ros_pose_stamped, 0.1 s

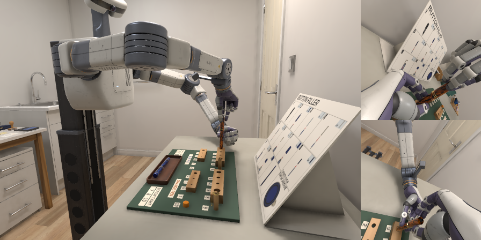R 548 28 966, -4 0 -100, 31 95 -1, 20, tips 15 29 125, 24 65 125, 6 65 125, -10 40 66, -22 39 60. L 549 33 888, -39 -92 1, -92 39 8, 8, tips 16 -34 124, 24 -57 126, 7 -58 125, -10 -43 56, -22 -41 51. Base. Camera 570 -825 1121, -22 96 -18, 97 22 -3
right_pose: {position: {x: 0.5484, y: 0.0281, z: 0.9655}, orientation: {x: -0.157, y: -0.987, z: 0.001, w: 0.018}}
right_gripper: {position: 0.0205}
right_thumb: {thumb_x: 0.0148, thumb_y: 0.0290, thumb_z: 0.1246}
right_index: {index_x: 0.0238, index_y: 0.0645, index_z: 0.1254}
right_middle: {middle_x: 0.0063, middle_y: 0.0645, middle_z: 0.1249}
right_ring: {ring_x: -0.0098, ring_y: 0.0399, ring_z: 0.0657}
right_little: {little_x: -0.0215, little_y: 0.0389, little_z: 0.0595}
left_pose: {position: {x: 0.5489, y: 0.0332, z: 0.8879}, orientation: {x: 0.413, y: -0.570, z: 0.370, w: 0.607}}
left_gripper: {position: 0.0084}
left_thumb: {thumb_x: 0.0155, thumb_y: -0.0343, thumb_z: 0.1243}
left_index: {index_x: 0.0238, index_y: -0.0572, index_z: 0.1259}
left_middle: {middle_x: 0.0073, middle_y: -0.0581, middle_z: 0.1253}
left_ring: {ring_x: -0.0099, ring_y: -0.0427, ring_z: 0.0556}
left_little: {little_x: -0.0217, little_y: -0.0414, little_z: 0.0511}
base: {forward: 0.0000, left: 0.0000, turn_left: 0.000}

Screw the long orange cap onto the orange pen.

right_pose: {position: {x: 0.5481, y: 0.0290, z: 0.9655}, orientation: {x: 0.030, y: -0.999, z: -0.001, w: 0.016}}
right_gripper: {position: 0.0208}
right_thumb: {thumb_x: 0.0146, thumb_y: 0.0291, thumb_z: 0.1246}
right_index: {index_x: 0.0239, index_y: 0.0646, index_z: 0.1254}
right_middle: {middle_x: 0.0063, middle_y: 0.0646, middle_z: 0.1249}
right_ring: {ring_x: -0.0098, ring_y: 0.0406, ring_z: 0.0652}
right_little: {little_x: -0.0208, little_y: 0.0395, little_z: 0.0596}
left_pose: {position: {x: 0.5491, y: 0.0336, z: 0.8879}, orientation: {x: 0.413, y: -0.570, z: 0.370, w: 0.607}}
left_gripper: {position: 0.0000}
left_thumb: {thumb_x: 0.0191, thumb_y: -0.0582, thumb_z: 0.1145}
left_index: {index_x: 0.0209, index_y: -0.0439, index_z: 0.1209}
left_middle: {middle_x: 0.0053, middle_y: -0.0461, middle_z: 0.1193}
left_ring: {ring_x: -0.0100, ring_y: -0.0426, ring_z: 0.0556}
left_little: {little_x: -0.0213, little_y: -0.0414, little_z: 0.0511}
base: {forward: 0.0000, left: -0.0002, turn_left: 0.000}
